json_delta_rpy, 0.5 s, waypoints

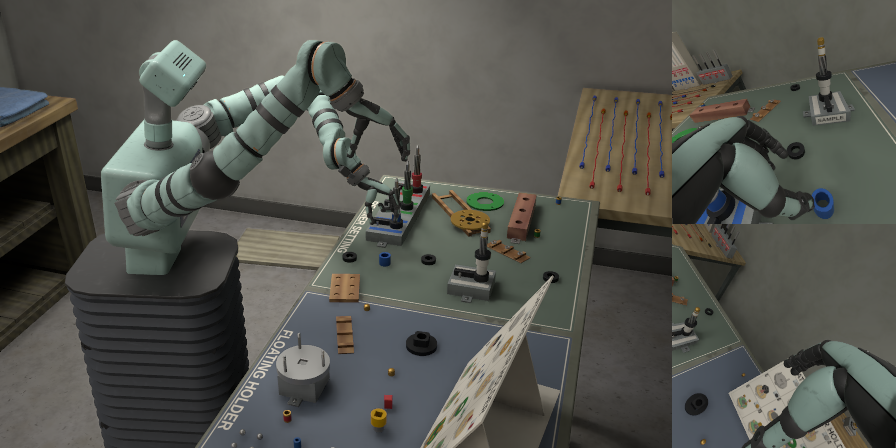R 579 -331 1365, 0 0 -100, 100 0 0, 81, tips 13 -10 103, 18 89 104, 3 90 105. L 574 57 1010, 10 -49 -87, -98 -20 0, 29, tips 12 -11 105, 13 -68 105, 5 -37 62. Base. Camera 648 -1645 1952, -10 87 -49, 99 10 -3

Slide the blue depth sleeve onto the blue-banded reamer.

{"right": {"position": {"x": -0.4, "y": 0.5, "z": 0.6}, "thumb": {"thumb_x": -0.1, "thumb_y": 0.1, "thumb_z": 0.0}, "index": {"index_x": 0.0, "index_y": -0.1, "index_z": 0.0}, "middle": {"middle_x": -0.1, "middle_y": -0.1, "middle_z": 0.0}}, "left": {"position": {"x": 0.4, "y": 1.3, "z": -50.8}, "rotation": {"roll": -0.1, "pitch": -0.1, "yaw": 0.0}, "grip": 0.37, "thumb": {"thumb_x": 0.0, "thumb_y": -0.2, "thumb_z": 0.0}, "index": {"index_x": 0.0, "index_y": -0.3, "index_z": 0.0}, "middle": {"middle_x": 0.0, "middle_y": 0.0, "middle_z": -0.5}}}
